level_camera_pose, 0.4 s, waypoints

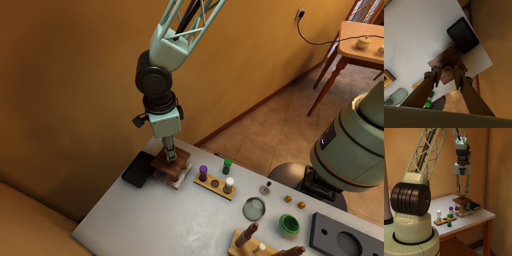R -96 599 393, 0 100 0, -31 0 95, 37. Camera 771, -2 76 64, 100 2 0
R476650348500600500469500595037

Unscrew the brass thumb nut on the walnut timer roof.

R476650348500600500468500595000
